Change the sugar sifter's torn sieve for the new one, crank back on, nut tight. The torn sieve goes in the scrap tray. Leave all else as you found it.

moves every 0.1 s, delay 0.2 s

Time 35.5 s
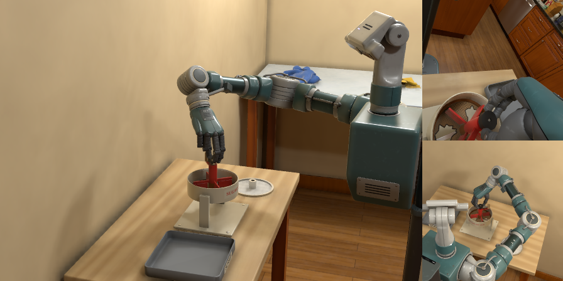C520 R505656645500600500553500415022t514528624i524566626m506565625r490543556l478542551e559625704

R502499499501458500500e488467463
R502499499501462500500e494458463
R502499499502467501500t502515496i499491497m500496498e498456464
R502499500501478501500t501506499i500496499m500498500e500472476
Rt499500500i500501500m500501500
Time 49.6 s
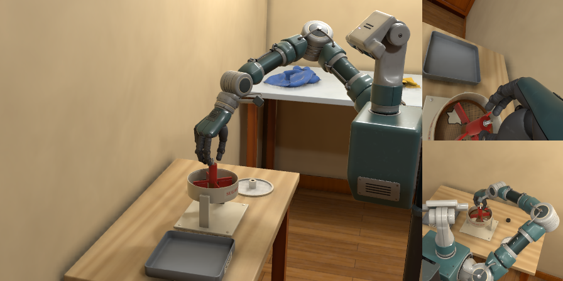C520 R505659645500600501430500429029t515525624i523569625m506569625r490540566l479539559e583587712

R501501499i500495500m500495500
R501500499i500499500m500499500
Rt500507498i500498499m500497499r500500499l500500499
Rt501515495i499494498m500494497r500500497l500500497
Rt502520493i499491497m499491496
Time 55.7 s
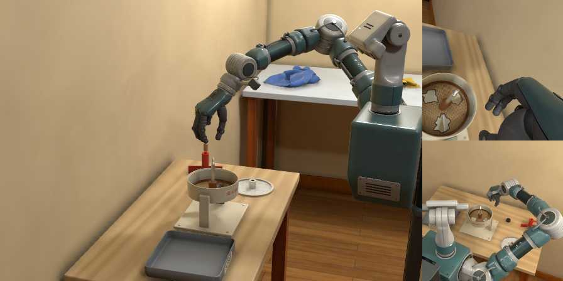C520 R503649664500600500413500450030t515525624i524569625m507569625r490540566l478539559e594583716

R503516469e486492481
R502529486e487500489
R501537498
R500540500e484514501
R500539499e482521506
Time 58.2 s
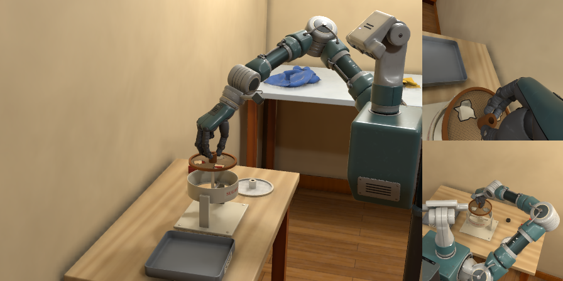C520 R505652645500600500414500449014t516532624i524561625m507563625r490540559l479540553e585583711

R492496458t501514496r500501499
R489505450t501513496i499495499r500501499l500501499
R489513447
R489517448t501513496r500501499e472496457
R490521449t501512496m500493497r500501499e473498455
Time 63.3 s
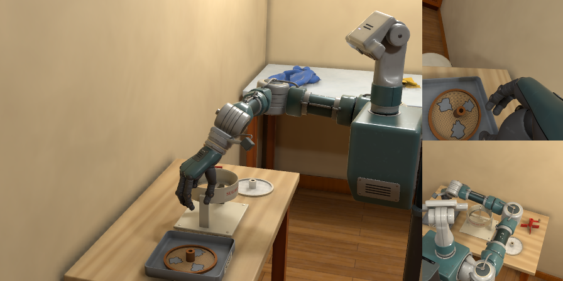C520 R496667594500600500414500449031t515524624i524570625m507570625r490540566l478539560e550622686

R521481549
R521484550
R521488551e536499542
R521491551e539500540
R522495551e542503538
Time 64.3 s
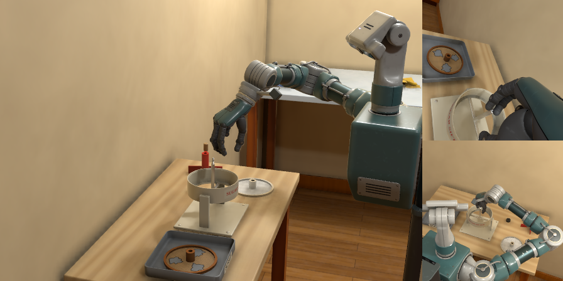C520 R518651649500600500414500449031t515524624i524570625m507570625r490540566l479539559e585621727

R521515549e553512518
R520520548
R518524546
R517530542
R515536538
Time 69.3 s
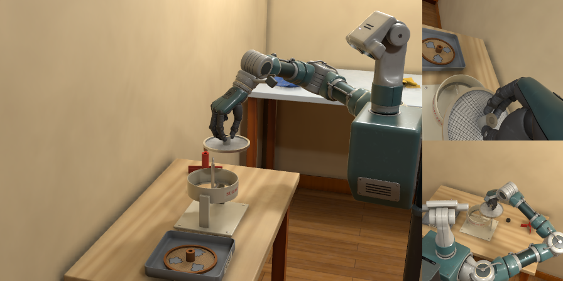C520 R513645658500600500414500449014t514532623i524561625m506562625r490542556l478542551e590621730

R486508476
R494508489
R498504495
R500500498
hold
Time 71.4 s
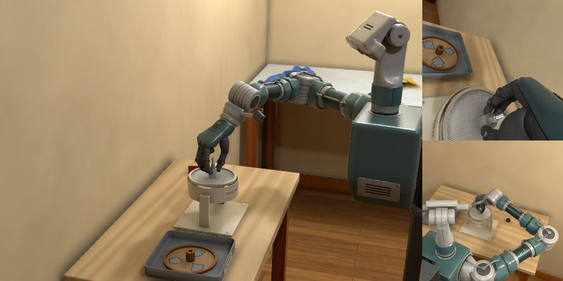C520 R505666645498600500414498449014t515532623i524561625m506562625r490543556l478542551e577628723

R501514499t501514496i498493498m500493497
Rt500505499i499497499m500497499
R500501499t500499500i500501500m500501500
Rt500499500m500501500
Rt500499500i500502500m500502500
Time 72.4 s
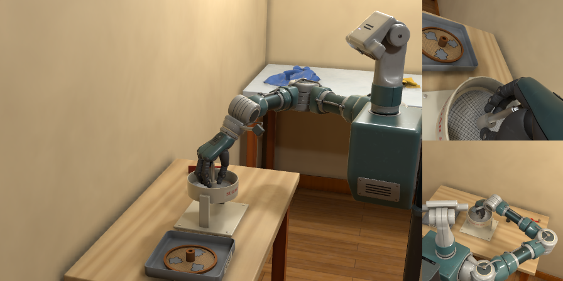C520 R505676645498600500414498449024t515527624i524566625m506567625r490543556l478542552e578633723

R501486499r500500504l501498503
R501472499r500500502l501499503
R501457498r500500502e498477498
R501449498r500500502e498471497
R500449499i500501500l500500502
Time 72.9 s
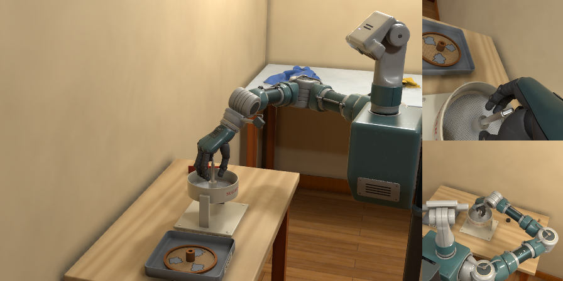C520 R505668645498600500414498449031t515524624i524570625m506570625r490541562l479539557e577631723

R500458504r500500502
R499473519
R498488535500501500500
R497500548500502499500
R496506553
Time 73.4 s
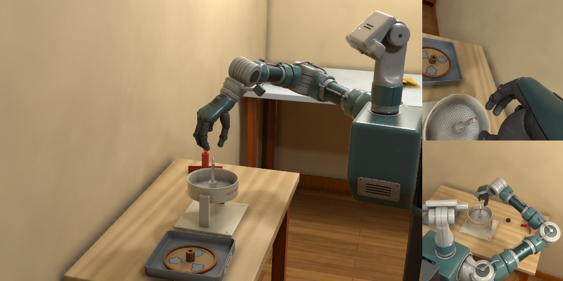C520 R505648650498600500414498449031t515524624i524571625m506570625r490541565l479539560e578619723

R496510554500502500500e526511516
R496513553e525510514
R497514553501502500500
R497515553501502499500
R496516552
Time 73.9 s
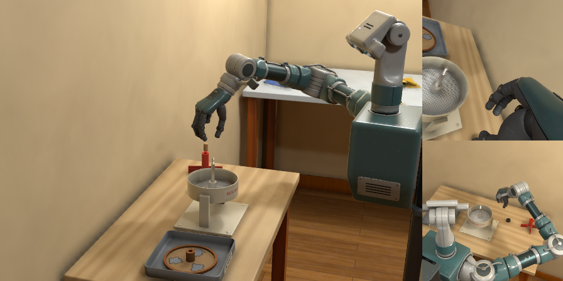C520 R503652678498600500413498451031t515524624i524571625m506570625r490541565l479539560e591624731

R496517552500502500500
R496519551
R497520551501502500500e510507504
R496523549
R497523546501502500500
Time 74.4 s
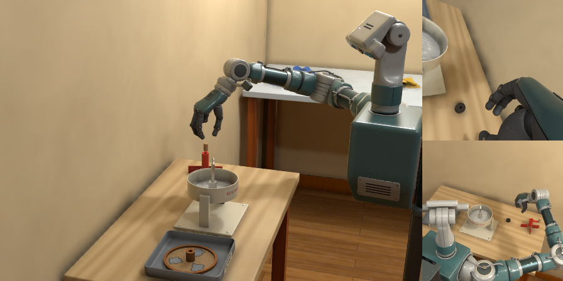C520 R501661705499600499411499454031t515524624i524571625m506570625r490541565l479539560e599631735

R498524534
R499520521500501500500
R499511508
R500503501
hold
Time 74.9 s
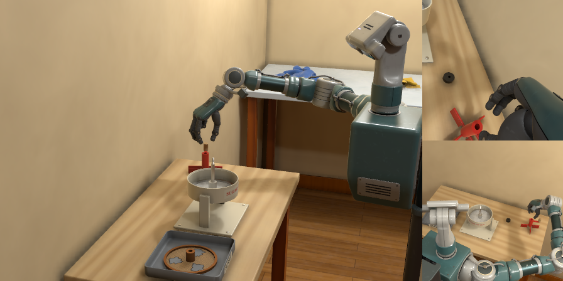C520 R499673723500600500410500456031t515524624i524571625m506570625r490541565l479539560e601635735

hold
R500507498i500499500
R500515498t500504500i499499500m500498500
R500521498t500500501i500499500m500499500
R500520498t500505500i499498500m500498500
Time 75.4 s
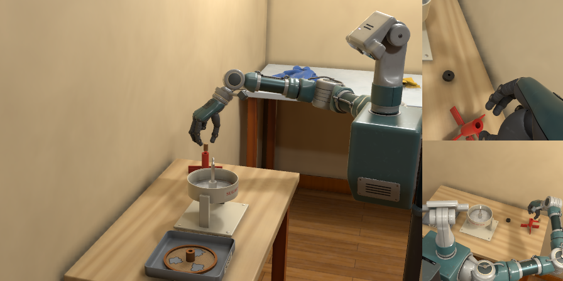C520 R499675723500600500410500456031t515524624i524570625m506570625r490541565l479539560e601636735

R500518498t500499500i500499500m500501500
R501516498t500502500i500499500m500498500
R500510499t500504500i500497500m500496500
R501504499501499500500t500504500
Rt500504500i500496500m500496500
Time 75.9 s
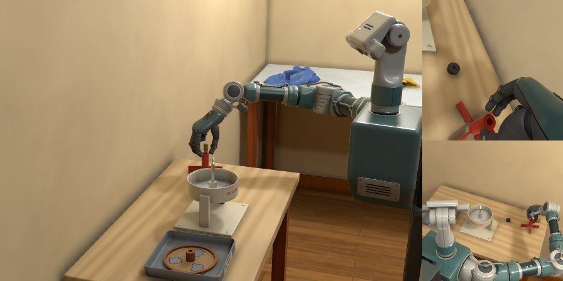C520 R499685723500600500410500456027t515527624i524568625m506568625r490541565l479539560e601640735

Rt500503500i500496500m500496500
Rt500499500m500501500
Rt500503499i500501500m500499499
R500497498t501511497i500498499m500496498r500500498l500501498
R501488496t501513496i499497499m500494498r500500497l501500497
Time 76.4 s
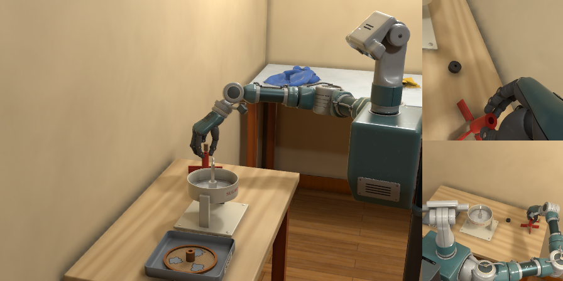C520 R499685723500600501411500455020t515529625i524564625m506565625r490541565l479539560e601641735

R501476492t500508498m500495499l501501497e499488501
R502466481500500500500t500508498i499496499m500494498r500500497l501501497
R503461470t500510497i499494498m499493497r500500497
R503461462t500512496m499492497l500500498
R503462459t500515495i499493498m500491497r500500497l500500498
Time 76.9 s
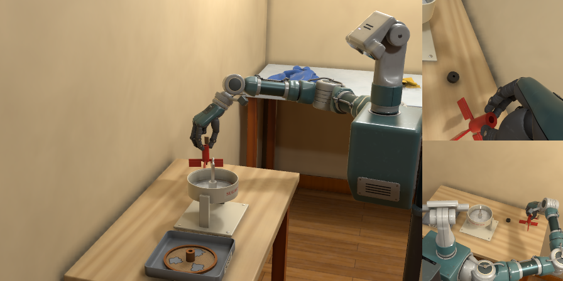C520 R499675718500600500411500455017t516532624i523564625m506564625r490541562l479540556e601637735

R504465457t501517494i499493498m500491496l500500498
R504466457t501518494i499492498r500501497l500501498
R504467456m500490496l500501498e488482495
R504468455
R504470454t500517494r499501499l500501499
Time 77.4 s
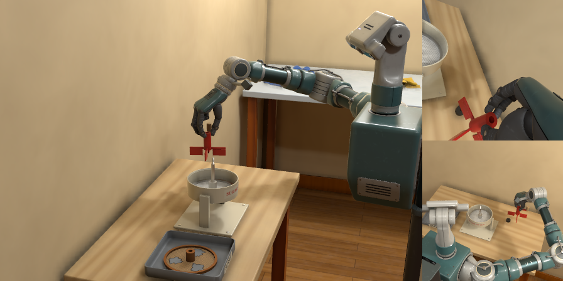C520 R501657698500600501411500455015t516533624i523563625m506563625r490541558l478541553e598629734

R504471453
R504472453
R504473452
R505475452499500500500e481479486
R505477451
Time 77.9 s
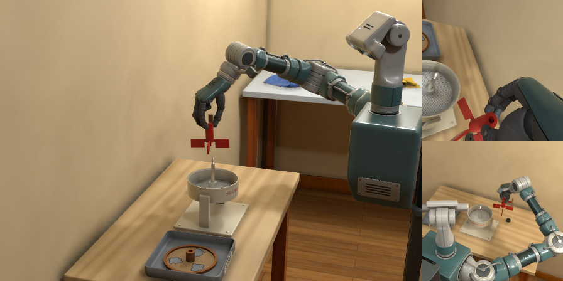C520 R503642675500600501411500455015t516533624i523563625m507563625r490542557l478542551e590620730

R505480450
R504486450
R503498458
R503511470
R502519485
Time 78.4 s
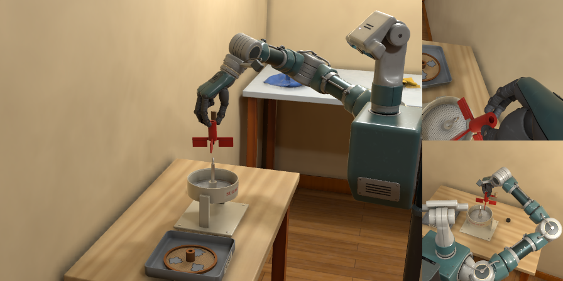C520 R505633650500600500411500455015t516533624i523563625m507563625r490542557l478542551e579611721

R501520495
R500513499t500511496i500496498m499493497r500501499l500500499
hold
hold
Rt499511497i499496499
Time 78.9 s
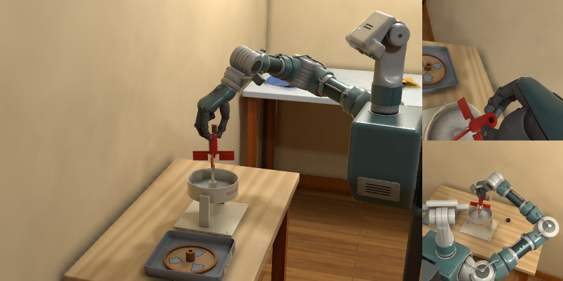C520 R505640645500600500411500455016t516532624i524563624m506564625r490543556l478542551e576613719

R501499499501499500500
R502503498503500502500
R503507498505500504500
R503510498504500504500
R501511499e502502502
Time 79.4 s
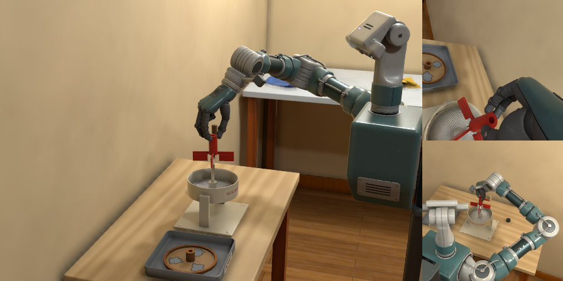C520 R505641645498600502411499455016t515532624i523563624m506563625r490543556l478542551e576613719

R500512499
R500512498
R501513498
R501514499
R501517499
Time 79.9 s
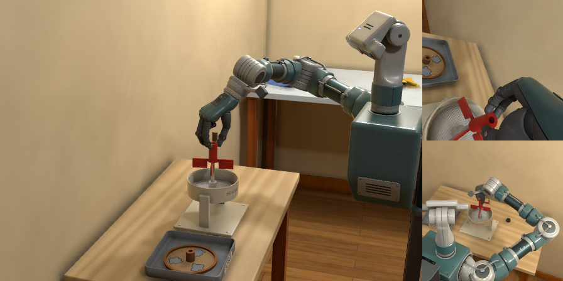C520 R506647645495600505411498455016t515532624i523563624m506563625r490543556l478542551e576614720

R501521498
R500523498
R500523499
R501518499
R501512499t500509498i500497500m500495498
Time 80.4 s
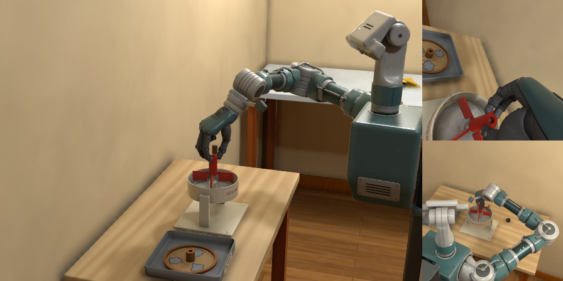C520 R506657645496600505411498455016t515532624i523563624m506563625r490543556l478542551e576620721

Rt500503499i500499500m500498499
Rt500499500i500501500m500501500
Rt500498500m500501500
Rt500498500i500502500m500501500
Rt500497500i500502500m500502500
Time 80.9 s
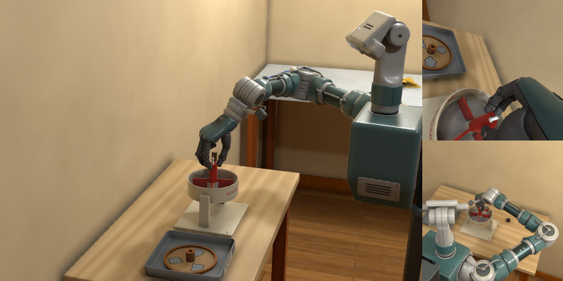C520 R506662645495600505411498455018t515531624i524564625m506565625r490543556l478542551e576623722

Rt500496500i500504500m500504500
hold
Rt500496500i500502500r500498502l501499502
Rr500499504l500499503
R500495499t500497500i500501500r500498507l501498506
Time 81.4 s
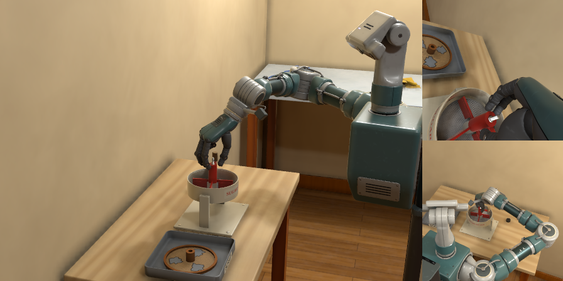C520 R506661645495600505411498455027t515527624i524569625m506569625r490543556l478542551e576623722

R500483499m501501500l500499504e500488498
R500472499501499500500t500496501i500504501m501504500r500500504
R500465502r500500502l500500502
R497468510500497499500t500497500r500500502
R490480528499494499500i500501500r500500502
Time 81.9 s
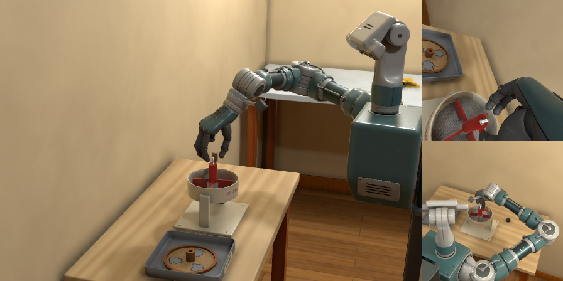C520 R506654645496600506411499454034t515522624i524571625m507572625r490541563l478540556e576619721

R485495542499491499500r500500502l501500502
R482509549499490498500
R482517547499490498500r500499501
R483525544499490499500l500499501
R485530541499491499500
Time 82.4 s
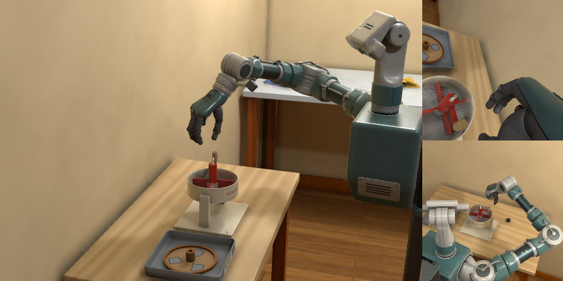C520 R499649663498600503418500443038t515520624i524573626m507573625r490541566l479540559e581620725

R487536538499492499500e504522504
R488541533500493499500e502522501
R490546528500494500500e501523500
R492549521500495500500e501524499
R495552516500497500500e500525498
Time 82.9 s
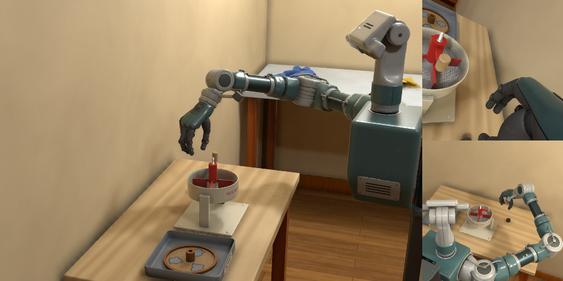C520 R492667683500600501427500432038t515520624i524573626m507573625r490540566l478539560e584631727

R496548510500498500500e500523497
R498539505
R500527501
R501513499
hold
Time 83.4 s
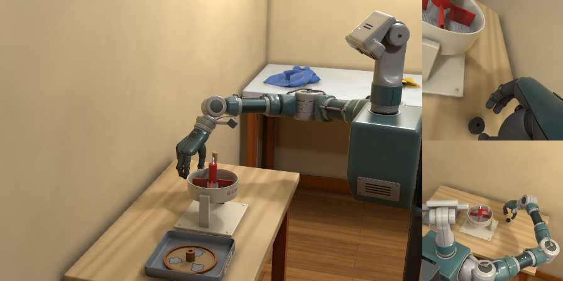C520 R489691690500600500430500428038t515520624i524573626m507573625r490540566l478539560e584643726

hold
R500506499t500501500i500499500m500499500
R499514499
R499518498
R500515498t500502500i500497500m500497500
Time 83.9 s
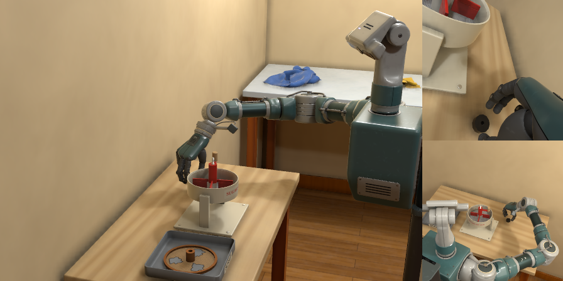C520 R490695690500600500430500428037t515521624i524573626m507573625r490540566l478539560e584645726

R501509498500499500500t500504500i500494500m500495500
R501503499m500495500
Rt500504500i500495500m500495500
Rt500503500m500496500
Rt500504500
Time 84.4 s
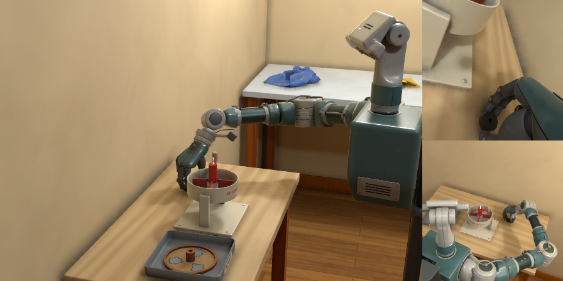C520 R489700690500600500431500428028t515525624i524567626m507568625r490540566l478539560e584648725

Rt500503499i499497499m500499499
R500498499t501509498i499494498m499497498r500501498l501501498
R501488498t501514496i499492497m499494497r500500497
R501475497501499500500i499492498l501501497
R502461496501496500500t501514496i499492498m500494498r500500497e495482501
R502453494500493500500r500500497l501500498e494479500
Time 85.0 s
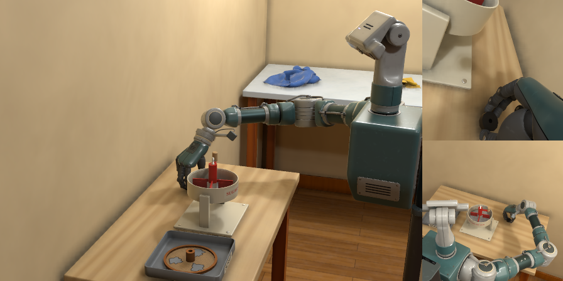C520 R489700690500600500431500428023t515526624i524565625m506565624r490540565l479539559e584648725

R503449490500488500500r500500497l500500498e490479497
R505449487500483500500r500500497l500500498e487480494
R506450482500476500500e482480489
R508452478500470500500r500501497l500501498e477480484
R509456472501463499500e469480476
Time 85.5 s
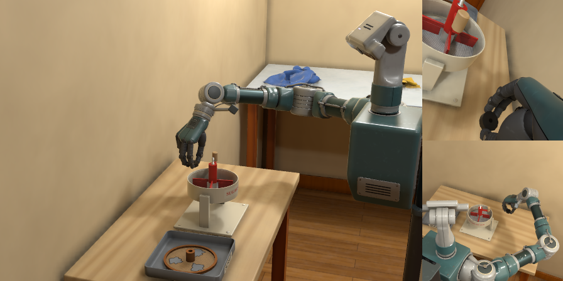C520 R490678687500600500440500420022t515527624i524565625m506565624r490540561l479540555e580638725

R511460469501457499500
R512466466501453499500r500501498l500501498
R512471465500450500500
R513478463500449500500e467475456
R513483463501450499500i499491498r500501499e473465455
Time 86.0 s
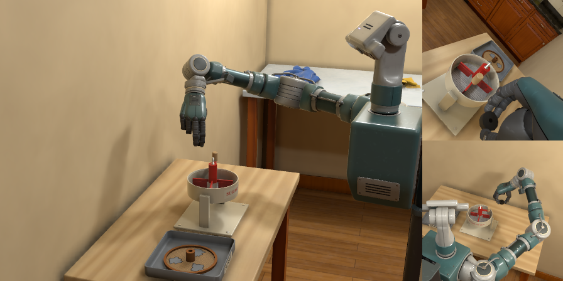C520 R495654673500600501507501400022t515527624i524565625m506565624r490541558l478541553e566627712

R512489468501456499500e482455459
R510494472501462500500e490450461
R509497476500465500500e495448457
R509500474500463500500e496451447
R510504473500461500500e497459443
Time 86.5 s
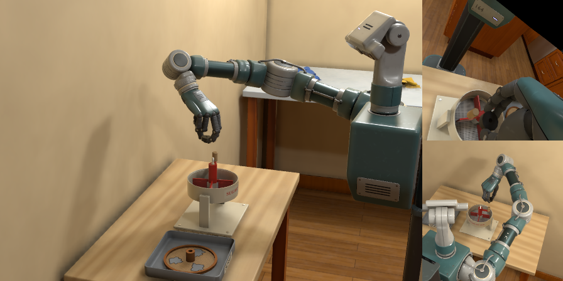C520 R501646657500600501578500437022t515527624i524564626m506564624r490542556l478542551e555608692

R509509476500467500500e498478457
R507513484500476500500e495498480
R503511493500487500500
R502506498
hold
